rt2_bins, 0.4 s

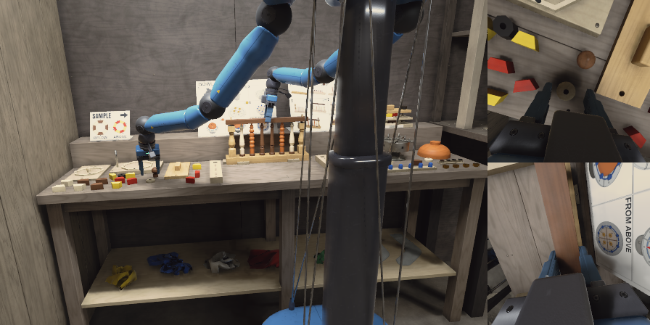R 630 147 220, 0 17 -98, 100 0 0, 36. L 398 707 49, 30 6 -95, 17 -99 0, 57. Base. Camera -1044 427 478, 96 -9 -27, -10 -99 -3

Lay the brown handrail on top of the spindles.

0 128 129 121 128 128 128 255 128 128 128 128 128 128 100 128 128 128
